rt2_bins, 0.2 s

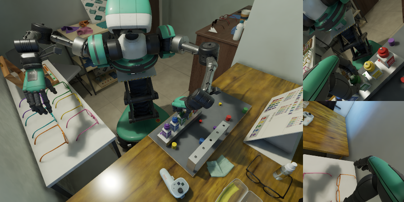R 443 -398 277, 0 0 -100, 100 0 0, 96, tips 15 -12 123, 21 106 124, 4 106 125, -13 107 122, -28 104 102. L 530 162 120, 0 0 -100, 95 31 0, 19, tips 15 -30 124, 24 -63 125, 6 -64 125, -10 -43 56, -22 -42 51. Base. Camera 987 -66 706, -70 12 -70, 22 97 -5

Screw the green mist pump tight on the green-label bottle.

0 128 128 128 128 128 128 0 128 128 128 128 128 128 128 128 128 128 128 128 128 128 128 128 128 128 128 128 128 240 126 147 134 130 118 130 128 119 131 128 128 128 128 128 128 128 128 128
